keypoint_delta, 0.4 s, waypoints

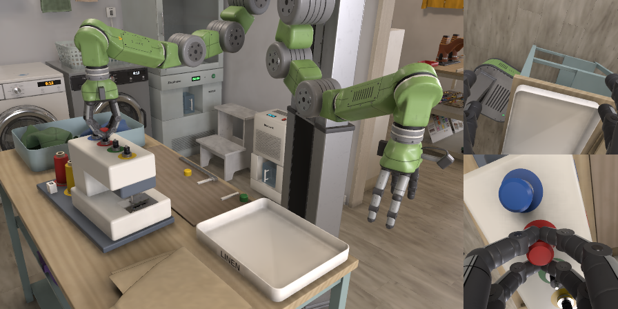R -351 380 1047, 0 100 0, 91 0 42, 0, tips 19 -7 145, 18 5 145, -18 5 146, -18 -6 145. L 350 424 737, 0 100 0, -61 0 -79, 126, tips 18 74 147, 18 -74 147, -18 -74 147, -18 74 147. Base. Camera 1422, 1 39 92, 100 -1 0

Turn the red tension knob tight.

R500500500500500519498500483t500510495i500486493m500484492r500514494 L501500500497499501499500499 B500501500
